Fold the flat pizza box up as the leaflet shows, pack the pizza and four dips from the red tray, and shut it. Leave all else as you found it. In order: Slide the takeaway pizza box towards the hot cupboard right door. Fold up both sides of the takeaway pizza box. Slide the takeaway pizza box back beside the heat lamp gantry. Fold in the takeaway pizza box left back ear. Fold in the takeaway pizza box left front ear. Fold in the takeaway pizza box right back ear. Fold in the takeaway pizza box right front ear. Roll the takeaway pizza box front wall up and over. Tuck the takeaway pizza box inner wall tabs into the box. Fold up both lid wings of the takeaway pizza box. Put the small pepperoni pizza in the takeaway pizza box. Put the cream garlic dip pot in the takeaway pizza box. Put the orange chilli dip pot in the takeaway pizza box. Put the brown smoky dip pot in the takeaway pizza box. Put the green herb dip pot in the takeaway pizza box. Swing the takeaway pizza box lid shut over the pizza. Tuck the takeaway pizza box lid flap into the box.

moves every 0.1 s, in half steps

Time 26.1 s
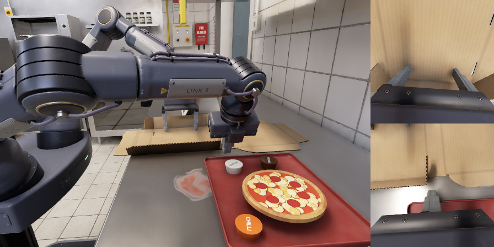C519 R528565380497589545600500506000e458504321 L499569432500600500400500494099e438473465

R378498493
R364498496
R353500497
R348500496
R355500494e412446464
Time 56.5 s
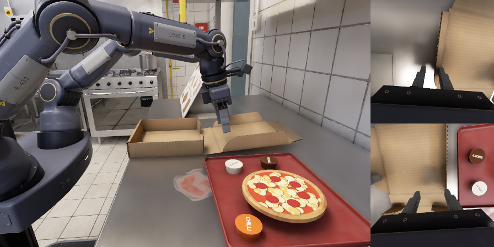C519 R528553395520598505505504400062e451481350 L542563440521597489501489401030e453489456

R357496498492502503507e430430467 L497500506508498497500
R356508500492502503500 L499500504511498494495
R364522499493500505500 L499500504512498492493
R385546499496500504500 L499500504509496492500
R413566498 L500498500508498494500
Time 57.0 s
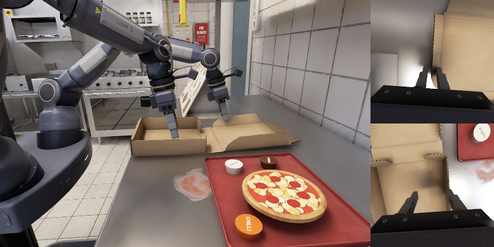C519 R493558394518598499504498400069e434466344 L542563441526597498503498400020e451486453

R448554499499500501500
hold
hold
hold
R497498500 L497498500
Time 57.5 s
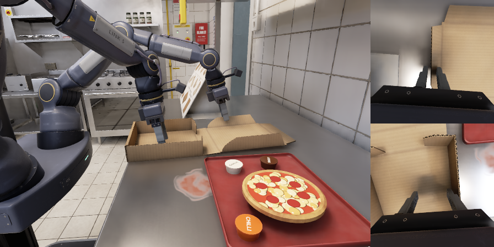C519 R487564394518598498504497400069e433465344 L542563442527596501503500400020e451486453

hold
L497500500
L497500500
hold
hold
R520468502500500500488
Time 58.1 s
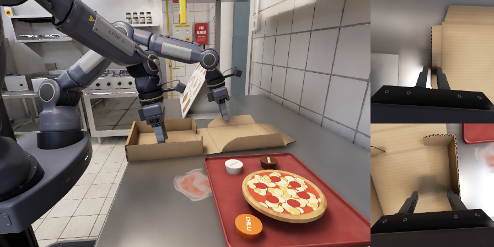C519 R487564394517598498504497400069e433465344 L542563442527596501503500400020e451486453

R544440505500500500475 L497500500500500500534
R571440507504498498500
R592456508508494500465
R612474507513492498500
R621488506515490498477e568560502 L497498500
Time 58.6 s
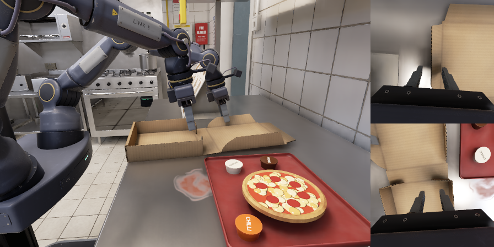C519 R511552396518598506508504400028e440470345 L542563442527596501503500400052e451486453

R621500506517490496500e573570506 L493498496501498501500
R619510508515492495500e573580517 L488500489503494503500
R610530509511494497500e572588530 L483502483503492505500
R597550509507496498500 L480504480503490508500
R561560507504498498500 L482502481503492508500
